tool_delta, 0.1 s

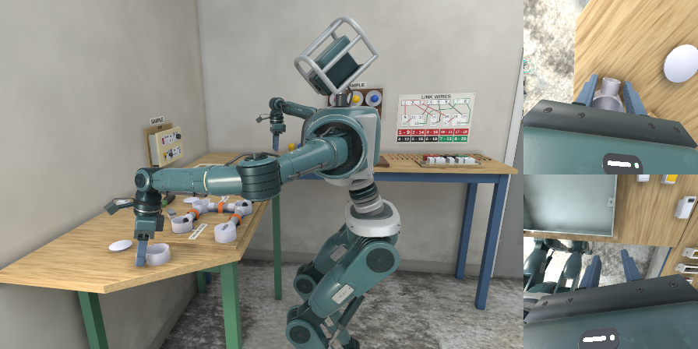R 58 275 1505, -6 100 0, -10 0 100, 36. L -332 408 725, -23 97 -8, -33 0 95, 45. Base. Camera 1277, -1 26 96, 100 4 0

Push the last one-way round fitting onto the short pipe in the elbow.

L500500500499499500460 B500500500
